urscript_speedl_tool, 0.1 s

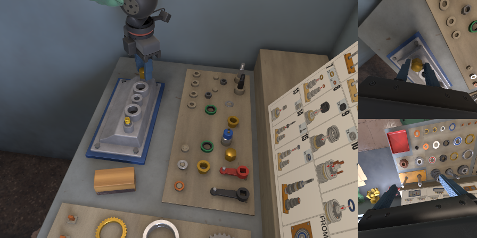R -90 201 -212, 0 100 0, 6 0 100, 110. L -87 504 610, -1 100 0, 55 0 -83, 36. Base. Camera 601, 2 76 65, 100 -2 0

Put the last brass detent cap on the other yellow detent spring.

speedl(in_tool([0.000, 0.000, 0.000, 0.00, 0.00, 0.00]), a=5) # right
rq_move(0) # right
speedl(in_tool([0.005, 0.004, -0.127, 0.00, 0.00, 0.00]), a=5) # left
rq_move(172) # left
set_base([0.000, 0.000, 0.00])
